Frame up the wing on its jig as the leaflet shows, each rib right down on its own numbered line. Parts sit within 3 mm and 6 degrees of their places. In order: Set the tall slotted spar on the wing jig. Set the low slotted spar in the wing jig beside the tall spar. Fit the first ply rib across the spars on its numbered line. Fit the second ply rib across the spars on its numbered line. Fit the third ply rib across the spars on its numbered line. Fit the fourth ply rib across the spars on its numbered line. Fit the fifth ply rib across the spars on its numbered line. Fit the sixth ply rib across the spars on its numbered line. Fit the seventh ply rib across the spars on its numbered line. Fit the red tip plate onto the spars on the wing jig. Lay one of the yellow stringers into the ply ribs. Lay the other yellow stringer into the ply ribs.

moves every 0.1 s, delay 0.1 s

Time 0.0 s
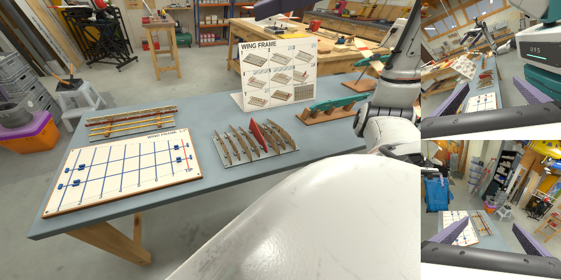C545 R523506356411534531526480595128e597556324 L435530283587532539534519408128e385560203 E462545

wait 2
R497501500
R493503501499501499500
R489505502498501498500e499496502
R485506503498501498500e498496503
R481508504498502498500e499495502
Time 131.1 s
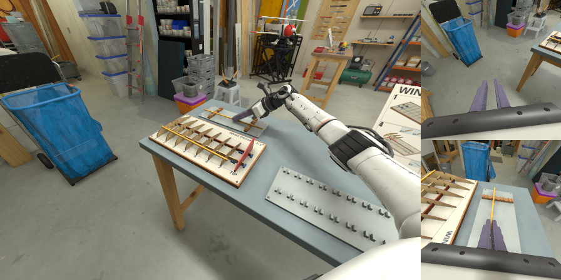C538 R526599422436564543556500583005e584561320 L369568283477567570595500531020e380539163 E476538

R489469487
R479480477
R471493468501500501500
R468500464
R468500463
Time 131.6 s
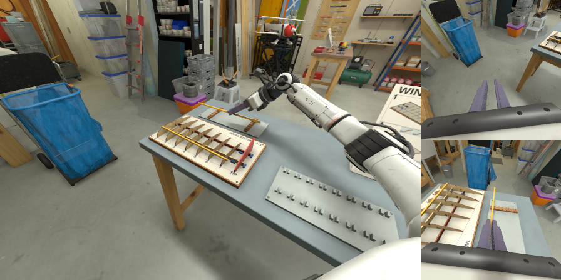C538 R518587413437564544557499582005e592559317 L369568284477567570595500531020e380539163 E476538

R467499463500499501500
R467499463500499502500
R468500464
R468501465500500501500
R470503467
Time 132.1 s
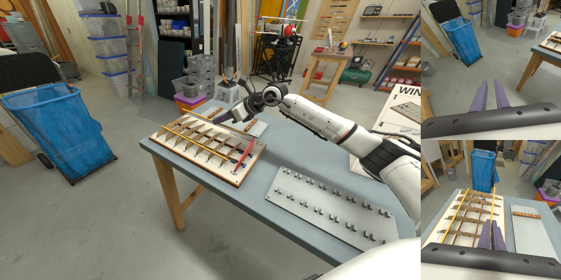C538 R500587392435562544556500583005e598561313 L369568284477567570595500531020e380539163 E476538

R474506470500500501500
R483511481
R492516492
R497512497500499500500
hold
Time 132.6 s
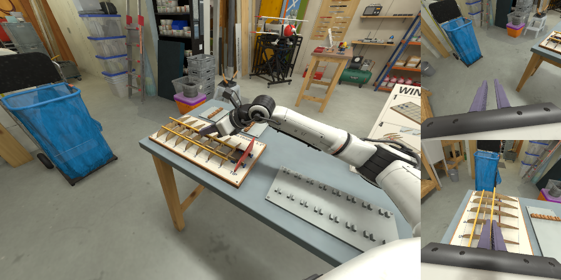C538 R489591379435561545557500582005e597565312 L369568284477567570595500531020e380539163 E476538

hold
hold
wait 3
R501500501
hold
hold
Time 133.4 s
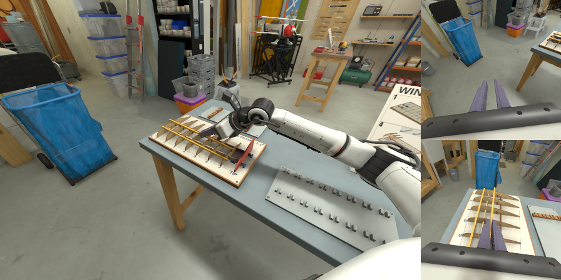C538 R489592379435561544556500583005e597565312 L369568284477567570595500531020e380539163 E476538

hold
R500501499
R500503499
R500505500
R500506500
R500505500
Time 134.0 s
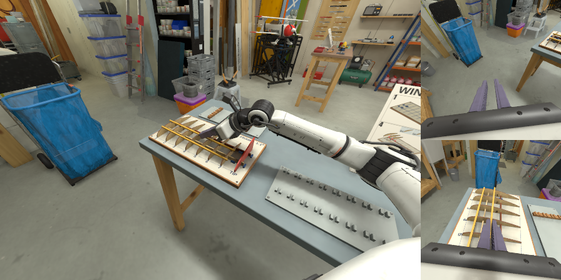C538 R489594379435561544556500583005e597566311 L369568284477567570595500531020e380539163 E476538

R500504500
R500503500
hold
hold
R500498500
R500497500
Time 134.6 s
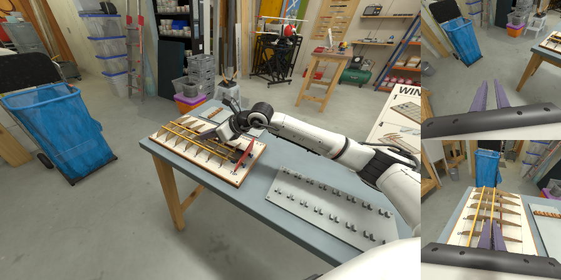C538 R489596379435561544556500583005e597566311 L369568284477567570595500531020e380539163 E476538

hold
hold
R499501501
R499503501
hold
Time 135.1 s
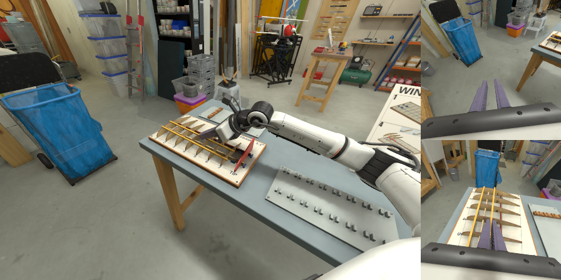C538 R489595379435561544556500583005e597566311 L369568284477567570595500531020e380539163 E476538

hold
hold
hold
hold
R500500500500500500515
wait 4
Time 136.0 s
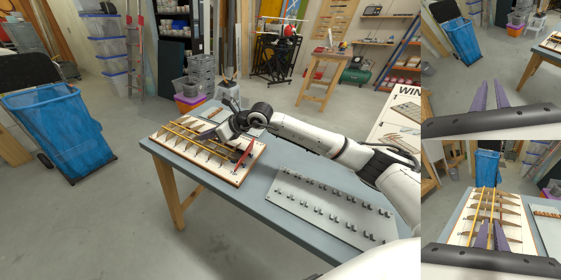C538 R489596379435561544556500583020e597567311 L369568284477567570595500531020e380539163 E476538

hold
R500495500
R500484500
R502472499
R505460496
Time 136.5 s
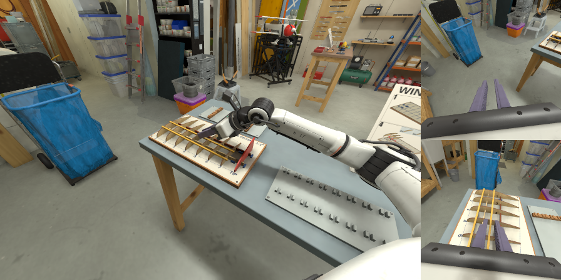C538 R489591379435561544556500583020e597566312 L369568284477567570595500531020e380539163 E476538

R508454494
R511453492e508479502
R512462492
R510480493
R506495495
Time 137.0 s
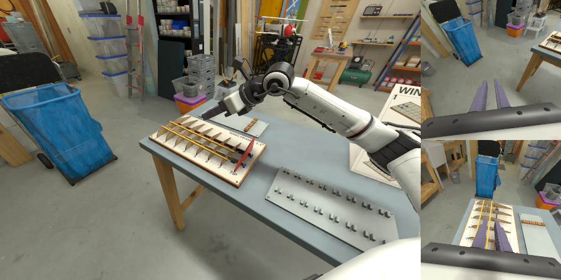C538 R495568375435561545556499583020e600556313 L369568284477567570595500531020e380539163 E476538

R502500498
hold
hold
hold
hold
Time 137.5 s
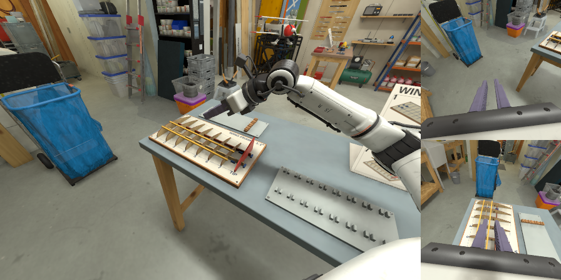C538 R496568375435561544556500583020e601555312 L369568284477567570595500531020e380539163 E476538

hold
hold
hold
hold
hold
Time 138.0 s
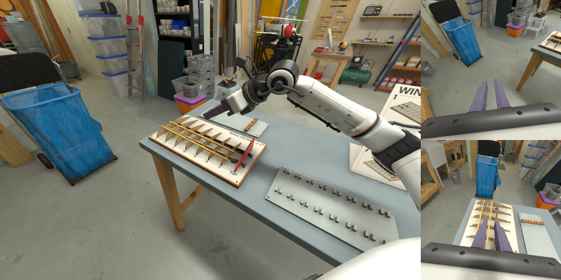C538 R496568375435561544556500583020e601555312 L369568284477567570595500531020e380539163 E476538

done
